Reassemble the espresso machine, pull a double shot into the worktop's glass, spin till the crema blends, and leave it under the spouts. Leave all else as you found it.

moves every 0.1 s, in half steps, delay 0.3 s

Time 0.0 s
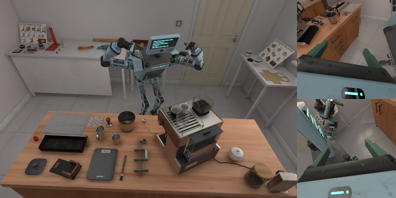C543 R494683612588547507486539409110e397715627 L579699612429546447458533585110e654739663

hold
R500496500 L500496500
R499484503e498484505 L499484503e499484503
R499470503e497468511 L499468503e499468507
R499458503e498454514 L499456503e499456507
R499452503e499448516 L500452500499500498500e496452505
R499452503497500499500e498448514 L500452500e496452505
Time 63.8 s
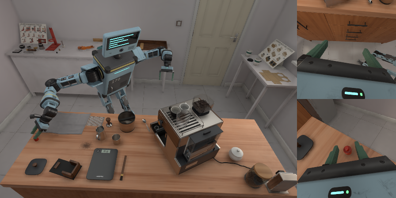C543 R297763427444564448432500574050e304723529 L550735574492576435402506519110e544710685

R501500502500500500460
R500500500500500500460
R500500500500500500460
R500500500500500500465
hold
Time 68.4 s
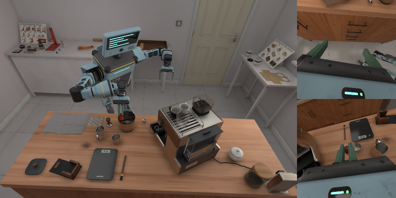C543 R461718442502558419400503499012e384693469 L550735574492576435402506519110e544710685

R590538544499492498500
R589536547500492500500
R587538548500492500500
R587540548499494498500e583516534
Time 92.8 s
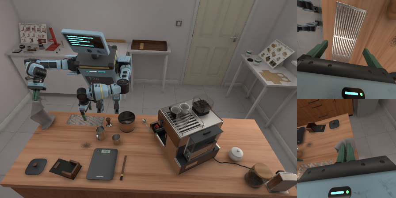C543 R298713470496562422400500505005e249697568 L385755476500600500491500400110e457703506

hold
L496506500
L487516502
L478532505
L471546506
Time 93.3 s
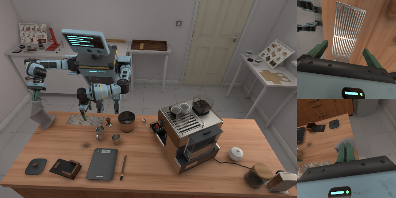C543 R298713470496562422400500505005e249697568 L385755476500600500491500400110e457703506

L468556507
L470558507
L479550504
L492540502
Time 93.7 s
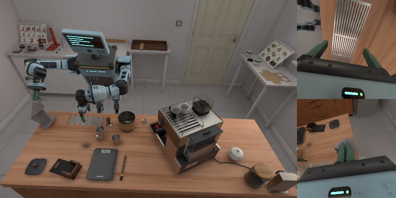C543 R298713470496562422400500505005e249697568 L381761477500600500491500400110e453706506

L498528501
L500520500
L502512499
L500504500
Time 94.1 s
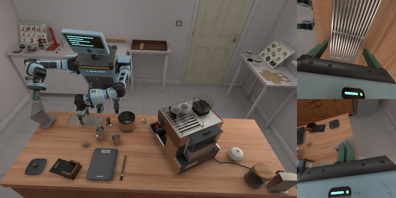C543 R298713470496562422400500505005e249697568 L376772478500600500491500400110e449712506

hold
hold
hold
hold
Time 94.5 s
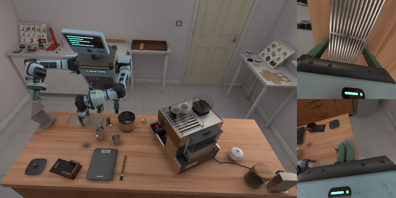C543 R298713470496562422400500505005e249697568 L376775478500600500491500400110e449714506

L500502500
L500504500
L500508500
L500510500
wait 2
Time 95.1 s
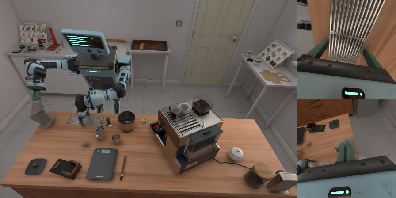C543 R298713470496562422400500505005e249697568 L376775478500600500491500400110e449714506

L500510500500500500460
L500510500500500500460
L500508500500500500460
L502508499500500500490
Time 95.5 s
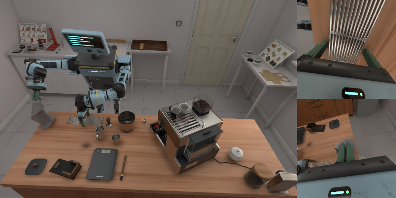C543 R298713471496562422400500505005e249697568 L376775478500600500491500400110e449714506

L502508499500500500490
L502510499500500500490
hold
hold
hold
